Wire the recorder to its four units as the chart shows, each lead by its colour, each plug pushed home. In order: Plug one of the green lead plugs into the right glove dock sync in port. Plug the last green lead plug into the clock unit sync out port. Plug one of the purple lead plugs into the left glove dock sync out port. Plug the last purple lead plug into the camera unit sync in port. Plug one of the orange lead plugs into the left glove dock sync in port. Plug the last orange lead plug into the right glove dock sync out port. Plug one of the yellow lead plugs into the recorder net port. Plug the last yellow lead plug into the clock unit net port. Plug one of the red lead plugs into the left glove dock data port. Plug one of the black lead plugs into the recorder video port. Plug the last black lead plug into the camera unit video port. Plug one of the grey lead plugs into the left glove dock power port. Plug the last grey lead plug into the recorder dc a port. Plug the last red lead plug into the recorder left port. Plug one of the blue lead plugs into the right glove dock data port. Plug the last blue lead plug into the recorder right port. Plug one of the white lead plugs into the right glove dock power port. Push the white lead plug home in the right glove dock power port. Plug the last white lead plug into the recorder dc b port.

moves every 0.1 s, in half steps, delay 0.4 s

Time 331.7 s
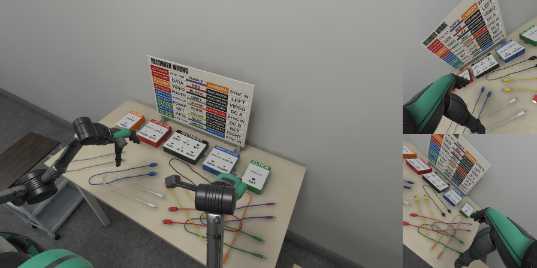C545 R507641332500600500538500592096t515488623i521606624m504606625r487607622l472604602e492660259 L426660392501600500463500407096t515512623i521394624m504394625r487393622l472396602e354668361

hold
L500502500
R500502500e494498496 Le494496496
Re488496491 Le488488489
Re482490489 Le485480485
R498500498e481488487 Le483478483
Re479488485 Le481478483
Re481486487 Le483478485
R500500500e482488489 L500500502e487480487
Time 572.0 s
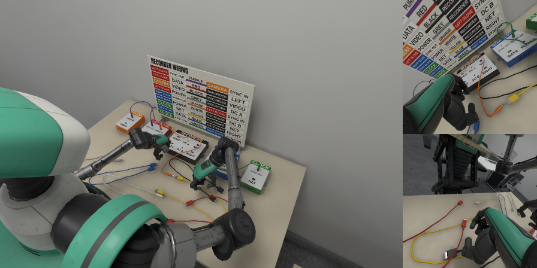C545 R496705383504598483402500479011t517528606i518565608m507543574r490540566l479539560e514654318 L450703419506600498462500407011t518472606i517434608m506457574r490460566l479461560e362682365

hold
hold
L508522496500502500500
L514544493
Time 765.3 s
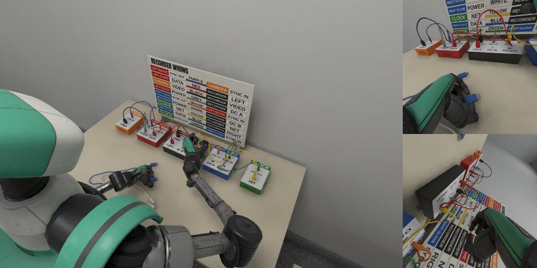C545 R493687435560518578421500561000t518536606i519558607m506544574r490540566l479539560e517650310 L436728407548587505511500401009t518470607i518436608m506457574r490460566l478461560e343682334

L500482500t500498498i501502498m500500499r500500499
L500474500t501496497i501504497m500500497r500500497l501500497
L500468498t501498498i501503498
L500468498i500504499m500500497r500500497
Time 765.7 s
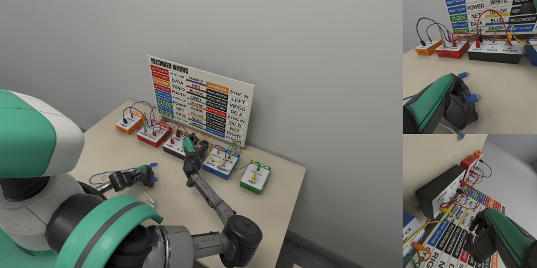C545 R493687435560518578421500561000t518536606i519558607m506544574r490540566l479539560e517650310 L436728407548587505511500401006t518469607i518440608m506457574r490460566l478461560e343682334

L500478500m500500497r500500497l500500497
Lt499498499m500500497
hold
Li501504498m500500497r500499498l500499499
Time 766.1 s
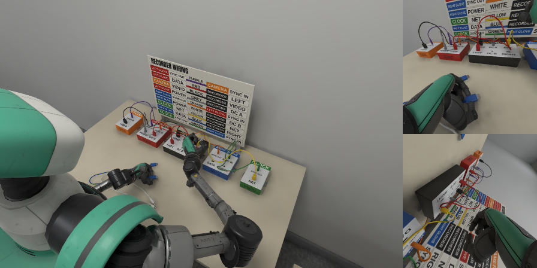C545 R493687435560518578421500561000t518536606i519558607m506544574r490540566l479539560e517650310 L436724407548588505511500401005t518468606i518440608m506457572r490460564l479461557e343682334

hold
L500492500500502502500t500498499i501505497m500499498l500499499
L502460504500520510500t500495498i501508496r500499499l500499499e486500541
L504424506499540520500t501494497i502509495m500499498r500499498l501499498e479500579
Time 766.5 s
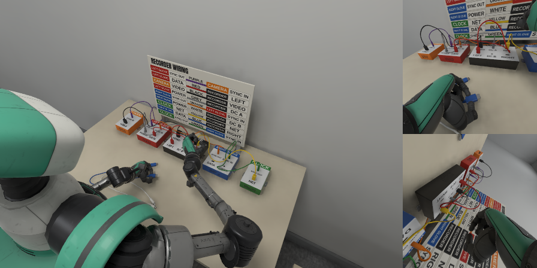C545 R493687435560518578421500561000t518536606i519558607m506544574r490540566l479539560e517650310 L436721407548588505511500401005t518468606i518440608m506457568r490460561l479461555e343682334

L506408508501552526500t501493496i502510495m500499498e484496599
L506410508503556528500t501491496i502511494m500500498r500499498l500499498e495492604
L506414510505558528500t500489495i502512493m500500498
L506420510509560528500t501487494i503514492
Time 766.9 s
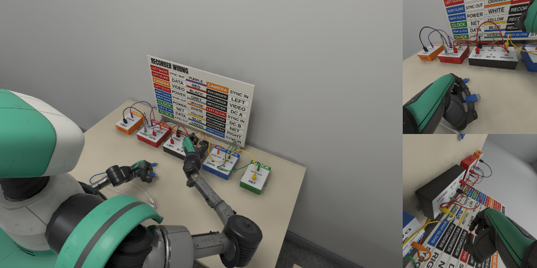C545 R493687435560517578421500561000t518536606i519558607m506544574r490540566l479539560e517650310 L436716407544590501503500400005t518468606i518440608m506456566r490459559l478459553e341682342

L508424510511558526500t500485492i503515491r499499499
L508426510513558527500t501484491i503517489
L508428508515558525500
L506430510517558521500
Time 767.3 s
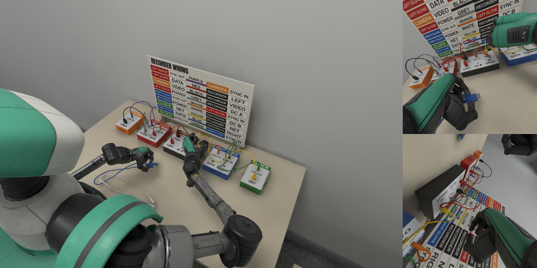C545 R493687435560518578421500561000t518536606i519558607m506544574r490540566l479539560e517650310 L436701409527596492470501405005t519468607i518440608m507455564r490458557l478458551e341681357

L506430510519558519500
L506430510523558517500
L508430508525556515500t501486492i501515490
L508430508525556513500t501485492i501516490
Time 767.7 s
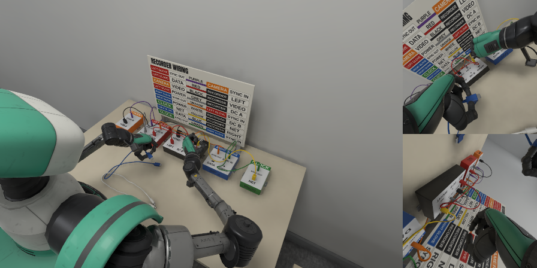C545 R493687435560518578421500561000t518536606i519558607m506544574r490540566l479539560e517650310 L437686411506600495434500425005t519468607i520441608m507455563r490457556l478458551e345676375

L506428506528554509500t501487493i501515491
L504426506530554507500t501485492i501516490
L504422506534552503500t501484491i501517489
L504420506536552502500t501486492i503515490
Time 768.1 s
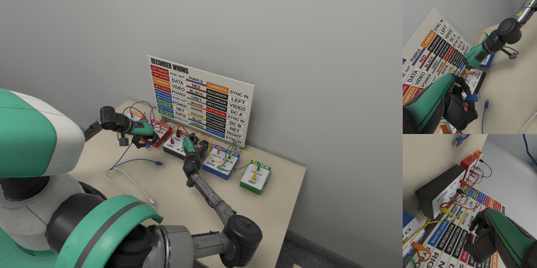C545 R493687435560518578421500561000t518536606i519558607m506544574r490540566l479539560e517650310 L438670414494599515408500462005t519468606i521441608m507455563r489457556l478458551e349666391

L504416504540550498500t501484491i503517489
L504414504542546496500i503517489
L502408502544542492500
L500406502545540488500
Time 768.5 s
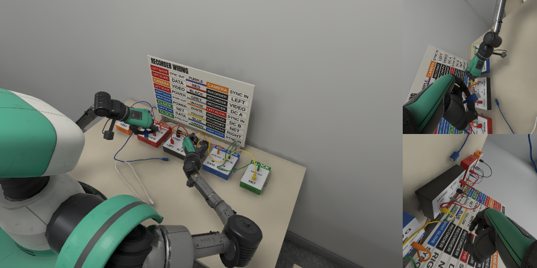C545 R493687435560518578421500561000t518536606i519558607m506544574r490540566l479539560e517650310 L439655416500592538400500499005t519468607i519441608m507455563r489457556l478458551e349658399

L500406502545540484500
L500410502541536482500
L500418500527522487500
L500426500e527472523
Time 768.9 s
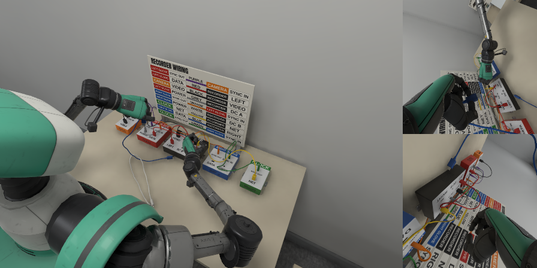C545 R493687435560518578421500561000t518536606i519558607m506544574r490540566l479539560e517650310 L441636418520577561405500531005t519468607i519441608m507455563r489457556l478458551e347651404

L502434500502502498500t501486492i503515490
L502440498t500490495i502511493r500499499l500500499
L500442498t500493496i502508495
L498444498
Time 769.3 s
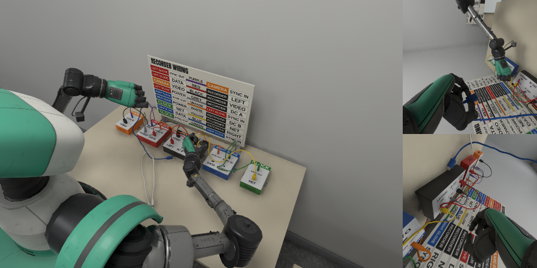C545 R493687435560517578421500561000t518536606i519558607m506544574r490540566l479539560e517650310 L441619418540558571413500549005t519468607i519441608m507455563r489457556l478458551e345648405

L498446500
L500446500
L500444500
L500442498
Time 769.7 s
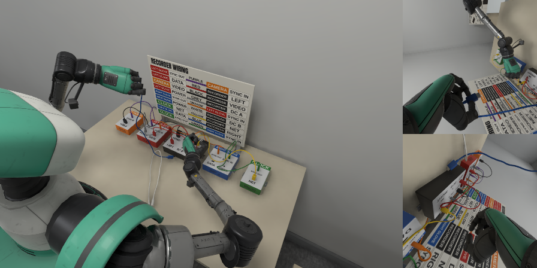C545 R493687435560518578421500561000t518536606i519558607m506544574r490540566l479539560e517650310 L442605418541557571413500550005t520468607i519441608m507455563r490457556l478458550e353639412

L500434498
L500424498
L498410500
L500404498
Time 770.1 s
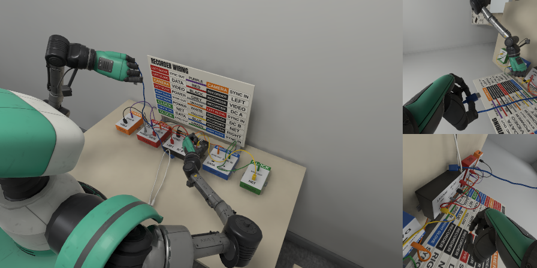C545 R493687435560518578421500561000t518536606i519558607m506544574r490540566l479539560e517650310 L442595418541557571413500550005t520468607i519440608m507455563r490456555l478458550e357632414

L500408498t499493496i501509495l501500501
L500420498t499491496i501511494
L498438498t500489495i502512493e502438496
L498456498t499490495e496454496
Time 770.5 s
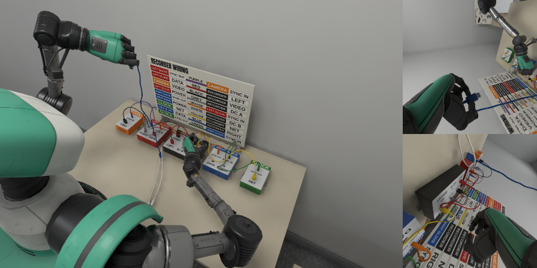C545 R493687435560518578421500561000t518536606i519558607m506544574r490540566l479539560e517650310 L442580418541557571413500550005t520468607i519440608m507455563r490456555l478458550e363620417

L498476500t500492496i502509495e494476498
Lt499493497
hold
hold
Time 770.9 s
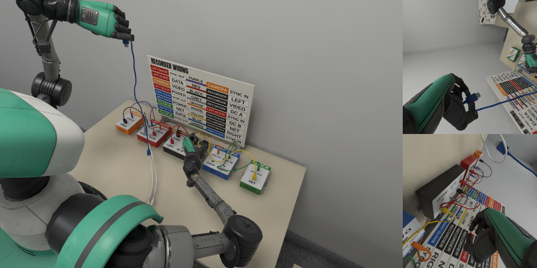C545 R493687435560518578421500561000t518536606i519558607m506544574r490540566l479539560e517650310 L442564418540557571413500549005t519468607i518441608m507455563r490456556l478458551e368606417

Li501508495
hold
hold
hold
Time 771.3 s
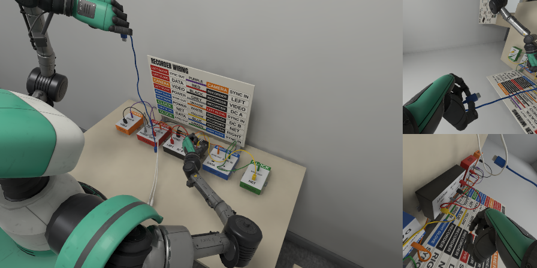C545 R493687435560518578421500561000t518536606i519558607m506544574r490540566l479539560e517650310 L442561418540557571413500549005t519468607i519441608m507455563r490456556l478458551e367603416

hold
hold
hold
hold
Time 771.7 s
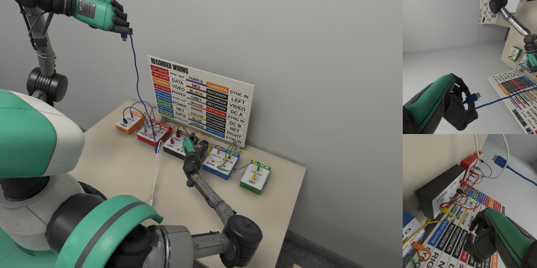C545 R493687435560518578421500561000t518536606i519558607m506544574r490540566l479539560e517650310 L442561418541557571413500549005t519468607i518440608m507455563r490456556l478458551e367603416

hold
hold
hold
hold
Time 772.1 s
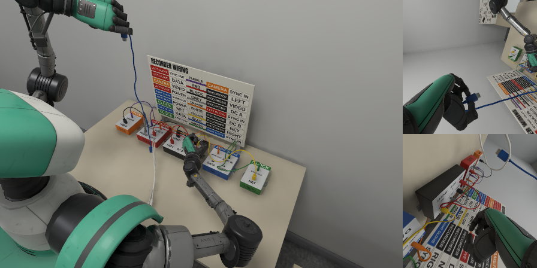C545 R493687435560518578421500561000t518536606i519558607m506544574r490540566l479539560e517650310 L442561418541557571413500549005t519468607i518441608m507455563r490456556l478458551e367603416

hold
hold
hold
hold
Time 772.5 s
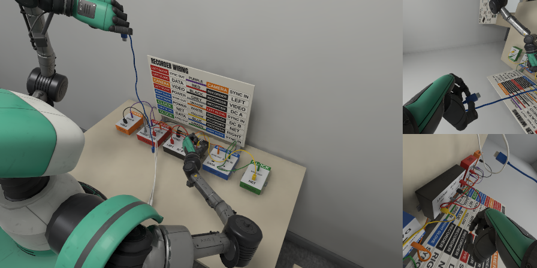C545 R493687435560518578421500561000t518536606i519558607m506544574r490540566l479539560e517650310 L442561418541557571413500549005t519468607i518441608m507455563r490456556l478458551e367603416

hold
hold
hold
hold
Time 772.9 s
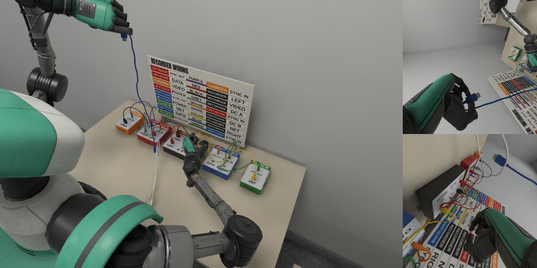C545 R493687435560518578421500561000t518536606i519558607m506544574r490540566l479539560e517650310 L442561418541557571413500549005t519468607i518440608m507455563r490456556l478458551e367603416

hold
L486482507
L471462515
L459450518
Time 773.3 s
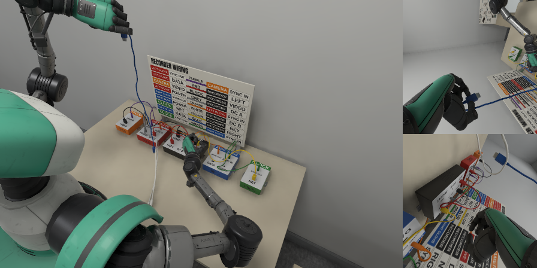C545 R493687435560518578421500561000t518536606i519558607m506544574r490540566l479539560e517650310 L442561418541557571413500549005t519468607i518440608m507455563r490456556l478458551e367603416

L457446520e468460493
L457446522e468456491
L455444522e476458489
L457448522e483458487
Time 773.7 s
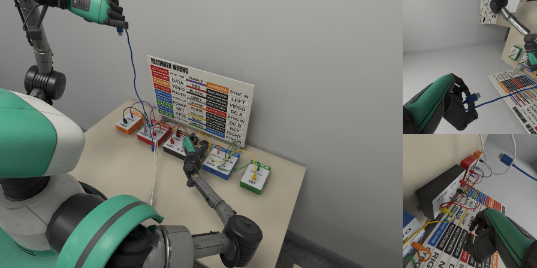C545 R493687435560518578421500561000t518536606i519558607m506544574r490540566l479539560e517650310 L438556420541557571413500549005t519468607i518441608m507455563r490456556l478458551e366601416

L459446522e473452483
L463452518e479460485
L467460515500500500500t500492496i502509495e489470487
L482476507t500493496
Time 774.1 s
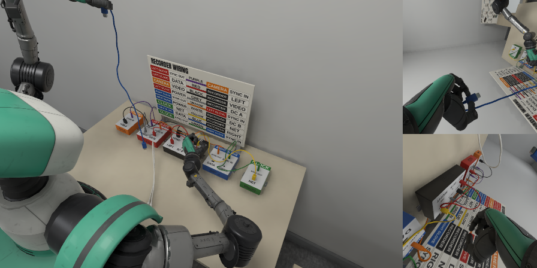C545 R493687435560518578421500561000t518536606i519558607m506544574r490540566l479539560e517650310 L428544426541557571413500549005t519468607i518440608m507455563r490456556l478458551e360590414

hold
Li501508496
hold
hold
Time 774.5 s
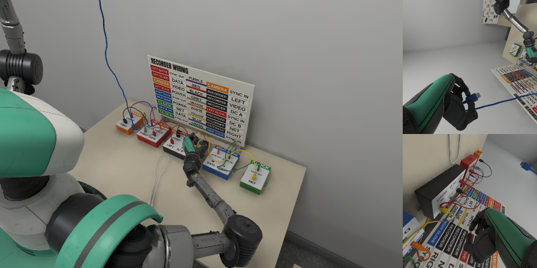C545 R493687435560517578421500561000t518536606i519558607m506544574r490540566l479539560e517650310 L422536429541558571413500549005t519468607i518440608m507455563r490456556l478458551e357584411

hold
hold
hold
hold
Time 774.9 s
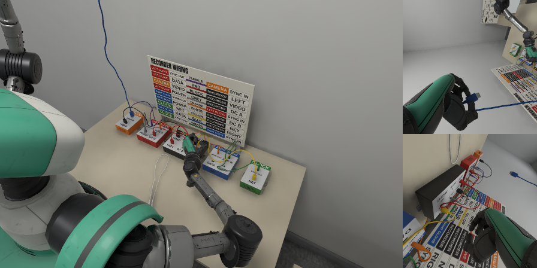C545 R493687435560518578421500561000t518536606i519558607m506544574r490540566l479539560e517650310 L422536429540557571413500549005t519468607i518440608m507455563r490456556l478458551e357584411

hold
hold
hold
hold
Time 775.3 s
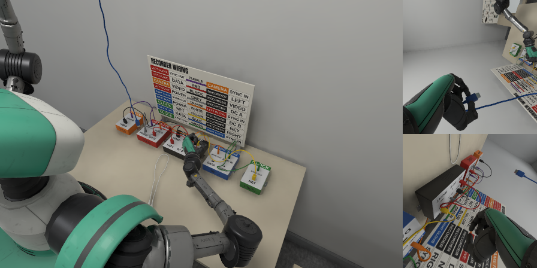C545 R493687435560518578421500561000t518536606i519558607m506544574r490540566l479539560e517650310 L422536429540557571413500549005t519468607i518440608m507455563r490456556l478458551e357584411

hold
hold
hold
hold
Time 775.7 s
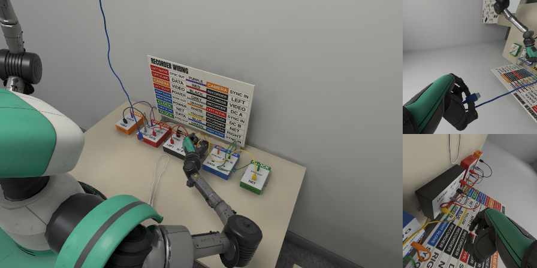C545 R493687435560518578421500561000t518536606i519558607m506544574r490540566l479539560e517650310 L422536429540557571413500549005t519468607i518440608m507455563r490456556l478458551e357584411

hold
hold
hold
hold
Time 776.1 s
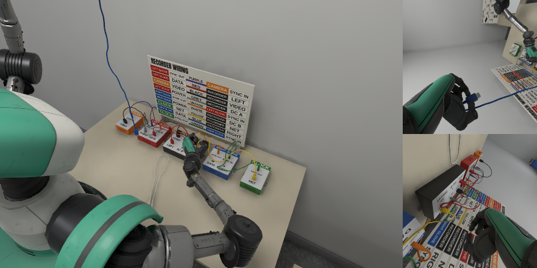C545 R493687435560518578421500561000t518536606i519558607m506544574r490540566l479539560e517650310 L422536429540557571413500549005t519468607i518440608m507455563r490456556l478458551e357584411

hold
hold
hold
hold
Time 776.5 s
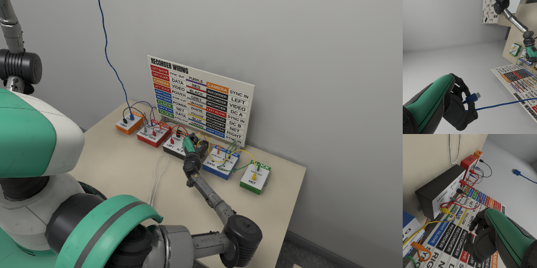C545 R493687435560518578421500561000t518536606i519558607m506544574r490540566l479539560e517650310 L422536429540557571413500549005t519468607i518440608m507455563r490456556l478458551e357584411

hold
hold
hold
hold
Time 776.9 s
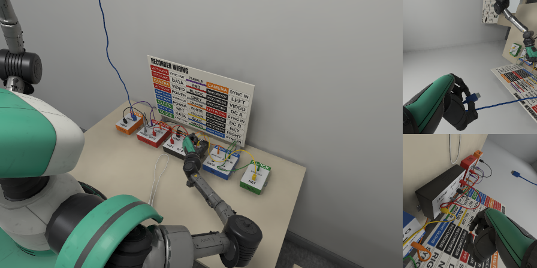C545 R493687435560518578421500561000t518536606i519558607m506544574r490540566l479539560e517650310 L422536429540557571413500549005t519468607i518440608m507455563r490456556l478458551e357584411

hold
hold
hold
hold
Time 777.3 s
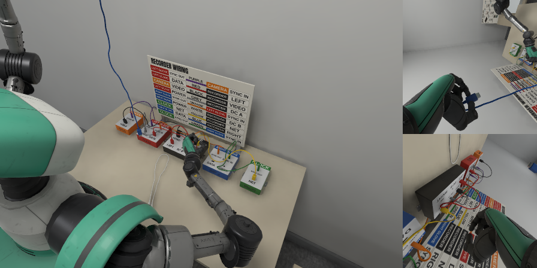C545 R493687435560518578421500561000t518536606i519558607m506544574r490540566l479539560e517650310 L422536429540557571413500549005t519468607i518440608m507455563r490456556l478458551e357584411

hold
Lt499493496i502509495
hold
hold
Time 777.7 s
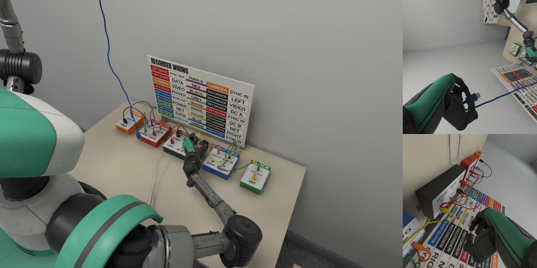C545 R493687435560518578421500561000t518536606i519558607m506544574r490540566l479539560e517650310 L422536429540557571413500549005t519468607i518440608m507455563r490456556l478458551e357584411

hold
hold
hold
hold
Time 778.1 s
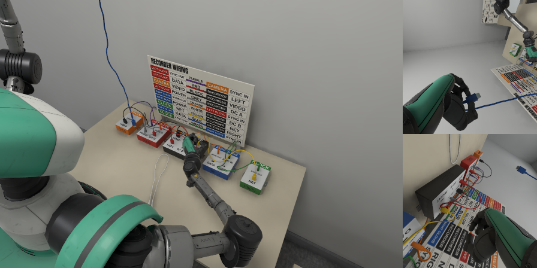C545 R493687435560518578421500561000t518536606i519558607m506544574r490540566l479539560e517650310 L422536429540557571413500549005t519468607i519440608m507455563r490456556l478458551e357584411

hold
hold
hold
hold
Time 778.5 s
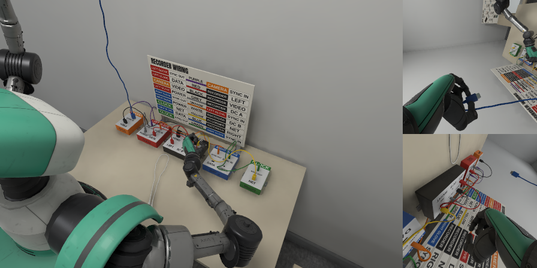C545 R493687435560518578421500561000t518536606i519558607m506544574r490540566l479539560e517650310 L422536429540557571413500549005t518468607i519440608m507455563r490456556l478458551e357584411

hold
hold
hold
hold
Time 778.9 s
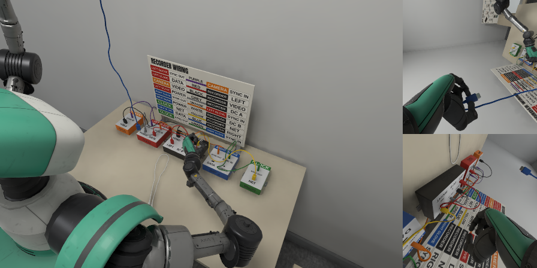C545 R493687435560518578421500561000t518536606i519558607m506544574r490540566l479539560e517650310 L422536429540557571413500549005t518468607i519440608m507455563r490456556l478458551e357584411

hold
hold
hold
hold
